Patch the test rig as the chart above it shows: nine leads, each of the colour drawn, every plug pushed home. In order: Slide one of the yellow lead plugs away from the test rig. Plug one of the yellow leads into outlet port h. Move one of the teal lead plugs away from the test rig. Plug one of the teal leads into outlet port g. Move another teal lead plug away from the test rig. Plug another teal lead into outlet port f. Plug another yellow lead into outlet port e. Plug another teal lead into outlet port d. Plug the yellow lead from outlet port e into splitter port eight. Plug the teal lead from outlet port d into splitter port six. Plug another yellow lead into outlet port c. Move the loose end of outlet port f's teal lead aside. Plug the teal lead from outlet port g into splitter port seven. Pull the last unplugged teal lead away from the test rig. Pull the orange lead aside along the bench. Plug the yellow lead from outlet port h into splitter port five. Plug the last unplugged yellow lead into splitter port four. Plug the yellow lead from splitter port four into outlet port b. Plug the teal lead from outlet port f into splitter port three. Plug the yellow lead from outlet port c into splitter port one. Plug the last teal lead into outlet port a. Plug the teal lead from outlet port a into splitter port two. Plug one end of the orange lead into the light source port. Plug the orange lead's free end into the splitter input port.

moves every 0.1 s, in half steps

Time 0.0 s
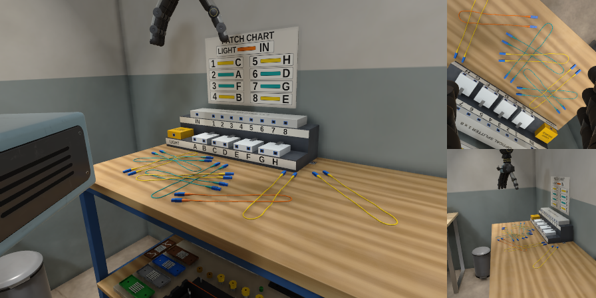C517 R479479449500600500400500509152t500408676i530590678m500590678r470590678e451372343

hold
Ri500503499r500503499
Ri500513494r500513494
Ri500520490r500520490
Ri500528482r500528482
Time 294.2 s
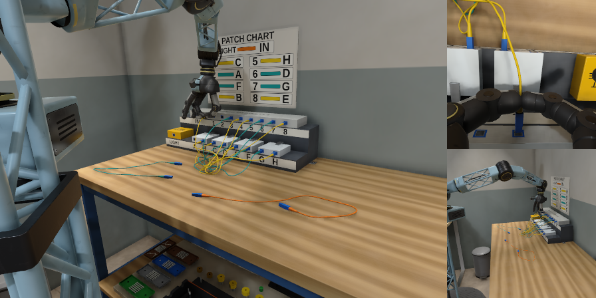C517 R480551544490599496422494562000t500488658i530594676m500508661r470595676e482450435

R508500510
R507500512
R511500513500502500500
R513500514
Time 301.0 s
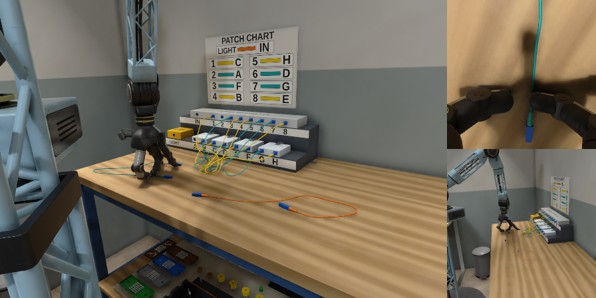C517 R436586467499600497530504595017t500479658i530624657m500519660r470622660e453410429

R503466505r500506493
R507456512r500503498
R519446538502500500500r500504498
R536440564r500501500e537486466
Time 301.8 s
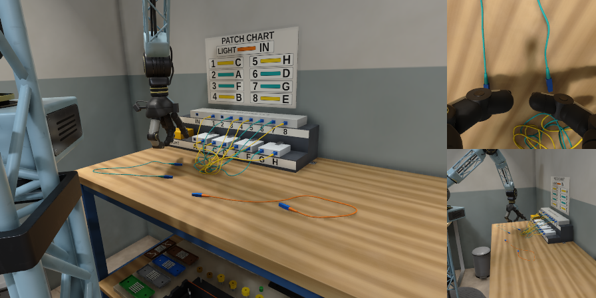C517 R447564487500600499530501595017t500479658i530624657m500519660r470625657e463404419

R534466562
R526490546502500499500
R514528528
R506554516
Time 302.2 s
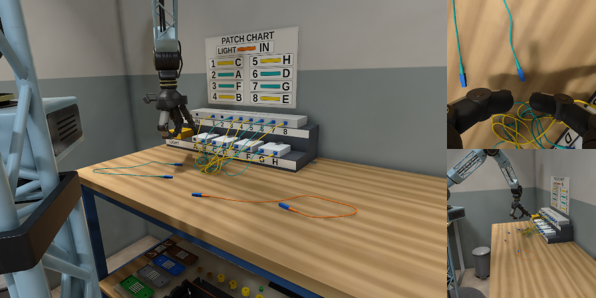C517 R453561497500600500530500595017t500479658i530625657m500519660r470625657e466408420

R503560505
R501542502e508526518
R500520498e506514508
hold
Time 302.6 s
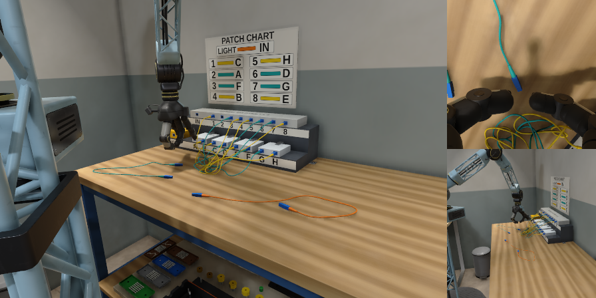C517 R453571498500600500530500595017t500479658i530624657m500519660r470625657e467414425

R500502500
R498500500
R498502500500498500500
R493512494502486500500
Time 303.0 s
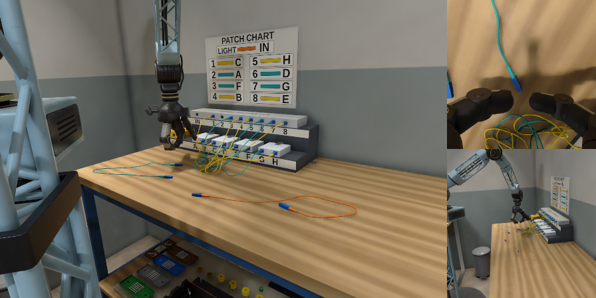C517 R453571498500600500530500595017t500479658i530624657m500519660r470625657e467414425

R486524490504472499500
R481534487506458500500
R477540486506454500500
R481546485506458500500
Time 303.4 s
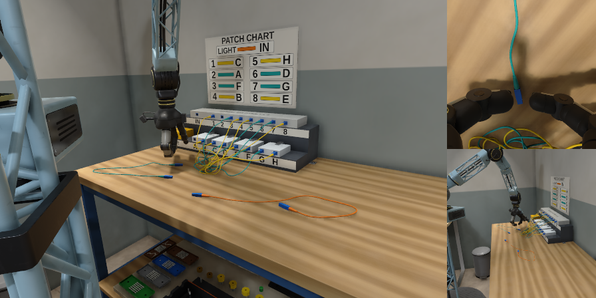C517 R450576496500600503508497600017t500479658i530624657m500519660r470625657e468416426

R484548488504468501500t500502500m500498500
R489542493502480500500t500505500m500495500
R497530497502492500500
R498516500t500504500m500495500e502512507
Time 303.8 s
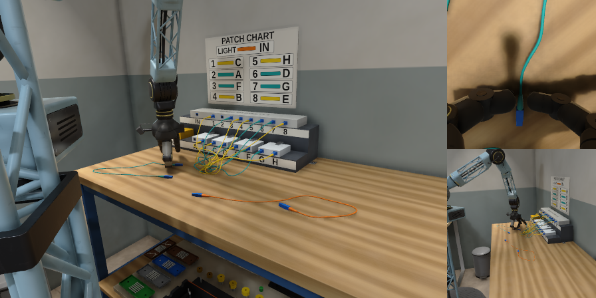C517 R448586494499600505488495599010t500482658i530624657m500515660r470625657e468421430

Rt500503500m500495500
Rt500503500m500495500
Rt500504500m500495500
Rt500504500m500495500
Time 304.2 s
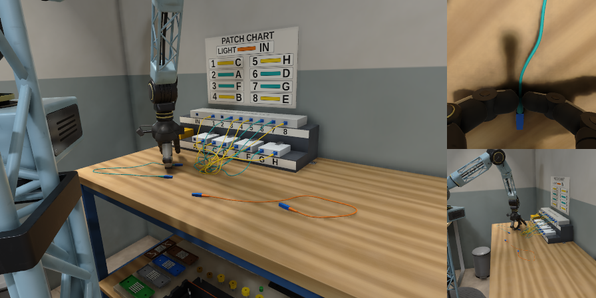C517 R448587494499600506488494599003t500485658i530624657m500511660r470625657e469422430

Rt500501500m500499500
Rt500503498i500498502m500494497r500498502
Ri500496503r500496504
Rr500495505
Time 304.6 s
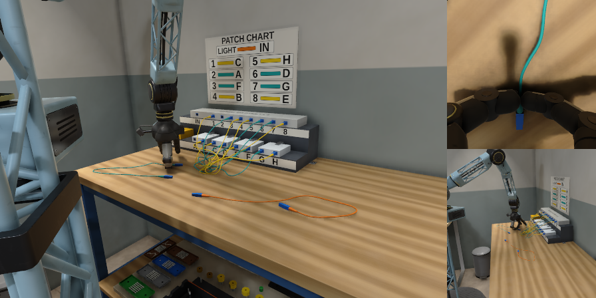C517 R448587494499600506488494599000t500486658i530623659m500509660r470623658e469422430

Ri500497502r500497503
Ri500497502r500499501
Rt500500499i500499501m500498498r500501499
Rt500496500i500503498m500505499r500503497
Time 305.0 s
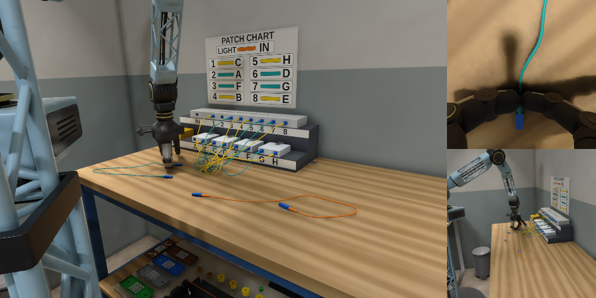C517 R448587494499600506488494599000t500486658i530619661m500509660r470620661e469422430

Rt500493500i500506496m500509500r500504496
Rm500510500
hold
Rm500503500r500505496
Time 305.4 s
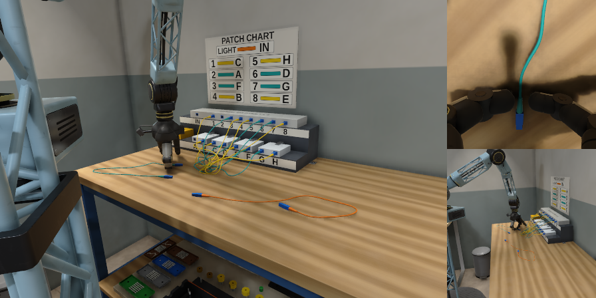C517 R448587494499600506488494599015t500480658i530623658m500519660r470620661e469422430

Ri500502498
Ri500502498r500505496
Rr500502498
hold
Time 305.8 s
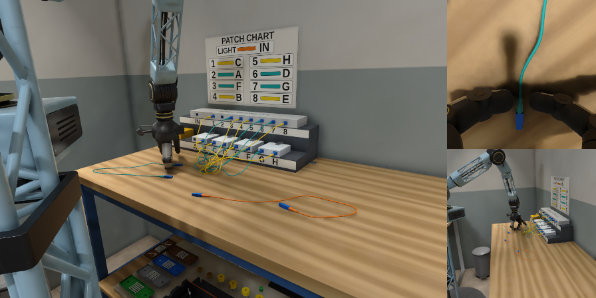C517 R448587494499600506488494599016t500479658i530623659m500519660r470624658e469422430

hold
R498496500500498500500t500504500i500502498m500497500
R498494500500496500500t500505500m500495500r500502498
R498496500500496500500
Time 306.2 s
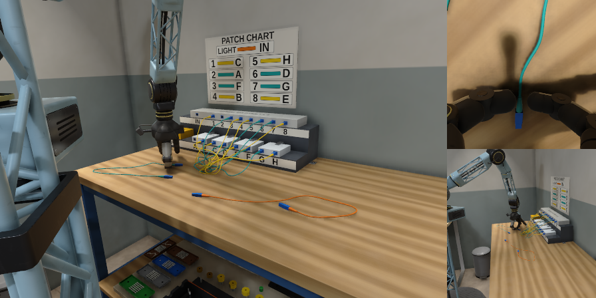C517 R447586494499600506487494599010t500482658i530622659m500516660r470622659e469421430

Rt500504500m500495500
Rt500503500m500495500
Rt500503500m500495500
Rt500504500m500495500
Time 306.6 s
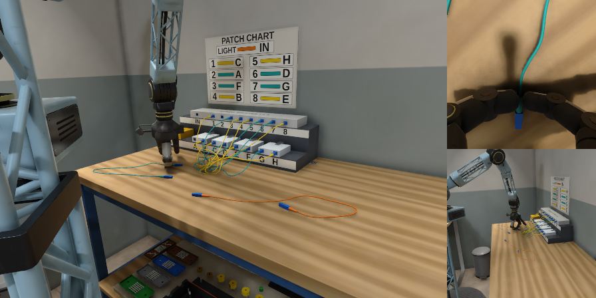C517 R447586494499600506486494599001t500486658i530622660m500510660r470622659e469421429

Rt500504500m500496500
Rt500504500
Rt500502498m500496497r500502498
Rt500508494i500499500m500485490r500499500
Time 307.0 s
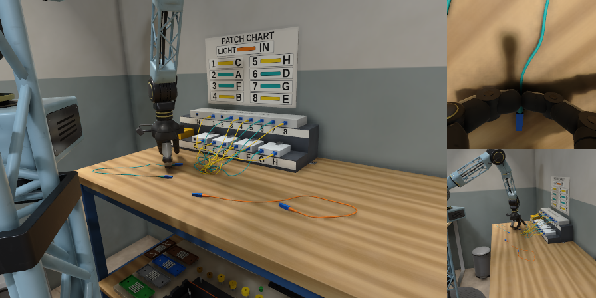C517 R447586494499600506486494599000t500488658i530622660m500508660r470622660e469421429

Rt500514489i500496503m500476482r500496503
Rt500516488i500493506m500474480r500493505
R500496500i500494505m500473480r500494505
R500480500t500516489i500495503r500496503
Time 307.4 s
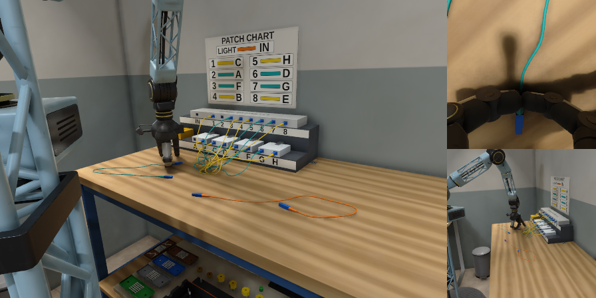C517 R447585494499600506486494599000t500489657i530613667m500508660r470610669e469421429

R500456500i500496503r500498501
R500426500t500517489i500498502
R500406502500498500500e508446451
R502410509500490502500m500472479r500496503e518460451
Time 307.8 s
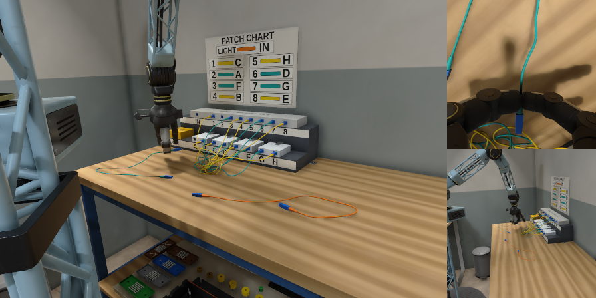C517 R447572494499600506486494599000t500489658i530608670m500508660r470608670e469413423

R505430522499482504500t500517488i500498501r500494503e530486464
R510460544499466506500i500496502r500495503e549526483
R513484563498450508500i500496503r500499500
R518496579498438510500i500495502r500497501
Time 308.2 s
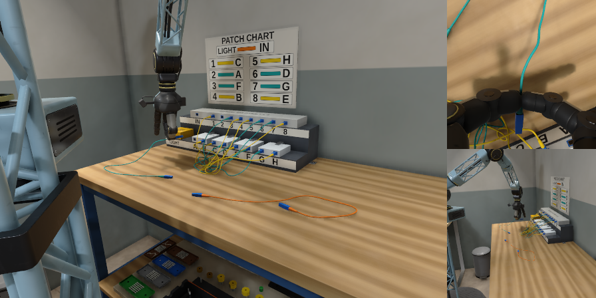C517 R449562504494600504459494591000t500489658i530605672m500508660r470604673e478415418

R518498585496432509500
R516500576496438509500i500502498r500496502
R515508565496450507500r500495502
R521530557499468504500e514578534
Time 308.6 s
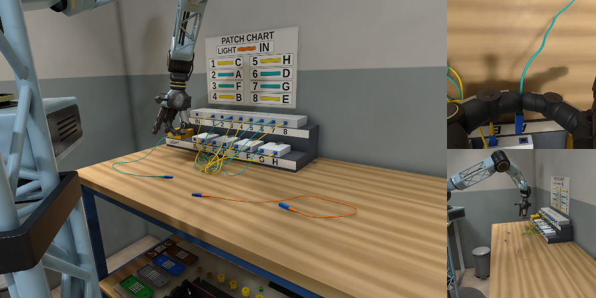C517 R452563519487599496426493567000t500489658i530600675m500508660r470598675e486434424

R525550549500482502500
R524552537r500498501
R517540523
R507520512
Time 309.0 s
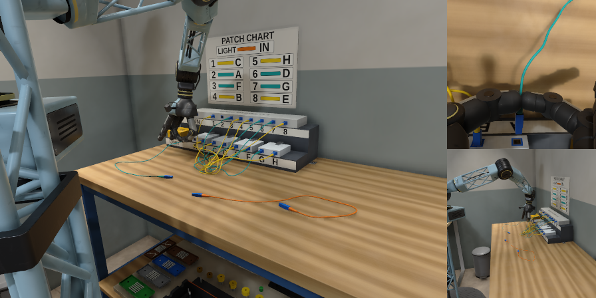C517 R457572526487599495423493563000t500489658i530601675m500508660r470595676e487447431

hold
hold
hold
R505502503506498501500
